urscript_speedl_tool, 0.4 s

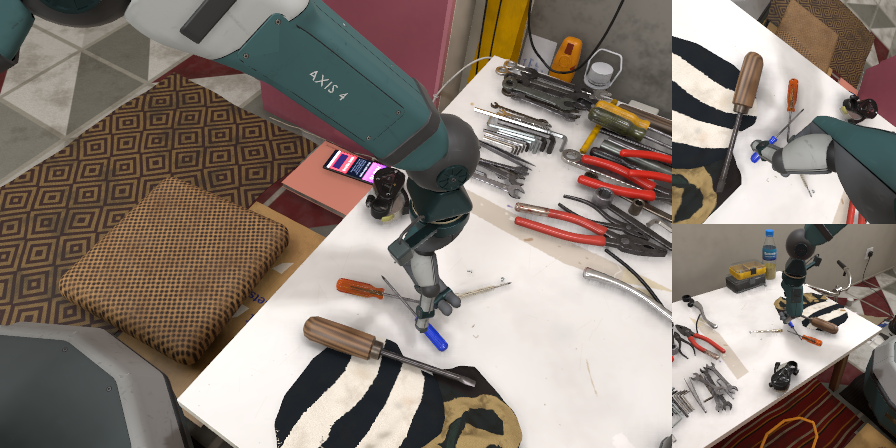R 140 632 400, 47 76 -45, -42 64 64, 0, tips 60 46 114, 20 47 121, 4 49 121. Camera 1086, 0 76 64, 100 0 0

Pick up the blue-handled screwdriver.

speedl(in_tool([0.007, 0.030, 0.039, 0.00, 0.00, 0.00]), a=5)
rq_move(254)
set_thumb([0.003, 0.002, -0.003])
set_index([0.000, 0.000, 0.000])
set_middle([0.000, 0.000, 0.000])
